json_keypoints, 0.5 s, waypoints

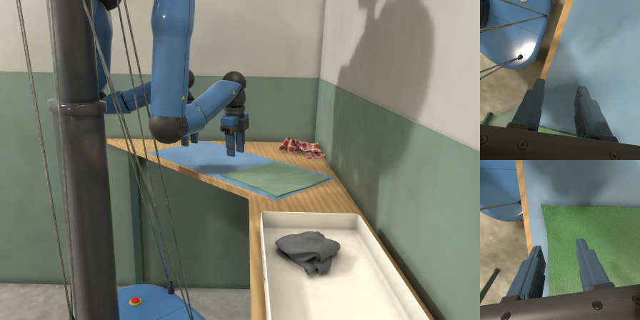R 336 -143 898, 6 1 -100, 98 21 6, 41. L 293 60 897, 6 -5 -100, 98 21 5, 39. Base. Camera -518 -1105 1241, 65 71 -28, 74 -67 2
{"right": {"points": [328.2, -144.2, 1017.8, 306.0, -149.0, 896.1, 365.5, -136.4, 900.0]}, "left": {"points": [285.7, 66.0, 1016.7, 321.8, 66.6, 898.5, 263.9, 54.2, 895.6]}, "base": [0.0, 0.0, 0.000]}

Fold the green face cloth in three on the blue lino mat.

{"right": {"points": [327.8, -147.2, 1017.3, 306.0, -151.5, 895.5, 365.5, -139.1, 899.6]}, "left": {"points": [285.7, 62.6, 1017.0, 321.7, 63.8, 898.8, 263.8, 51.4, 895.9]}, "base": [22.9, -109.9, -0.204]}
